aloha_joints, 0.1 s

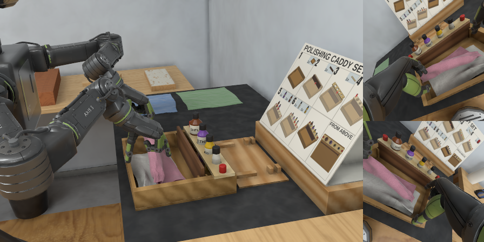R joints 76 69 -72 135 58 -78 65, 413 -227 121, 0 5 -100, 100 4 0, 67, tips 15 -9 124, 15 101 125, 6 44 74, -10 40 66, -22 40 59. L joints 92 16 -89 120 -124 97 -76, 407 -25 127, 0 -5 -100, -100 -2 0, 30, tips 15 -24 124, 24 -70 125, 6 -69 126, -10 -40 66, -21 -39 59. Torso joints 371. Base. Camera 332 -1124 591, 18 91 -39, 98 -21 -5
[1.606, 0.284, -1.559, 2.094, -2.172, 1.686, -1.332, 0.32, 0.015, -0.024, 0.124, 0.024, -0.070, 0.125, 0.006, -0.069, 0.126, -0.010, -0.040, 0.066, -0.021, -0.039, 0.059, 1.318, 1.211, -1.257, 2.358, 1.006, -1.355, 1.143, 0.69, 0.015, -0.009, 0.124, 0.015, 0.101, 0.125, 0.006, 0.044, 0.074, -0.010, 0.040, 0.066, -0.022, 0.040, 0.059, 0.371, 0.000, 0.000, 0.000]

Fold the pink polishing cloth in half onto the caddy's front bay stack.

[1.606, 0.284, -1.559, 2.094, -2.172, 1.686, -1.332, 0.32, 0.015, -0.025, 0.124, 0.024, -0.070, 0.125, 0.006, -0.069, 0.126, -0.010, -0.040, 0.066, -0.021, -0.039, 0.059, 1.316, 1.204, -1.259, 2.354, 1.000, -1.355, 1.145, 0.50, 0.015, 0.005, 0.125, 0.015, 0.087, 0.126, 0.006, 0.044, 0.074, -0.010, 0.040, 0.066, -0.021, 0.040, 0.059, 0.371, 0.000, 0.000, 0.000]
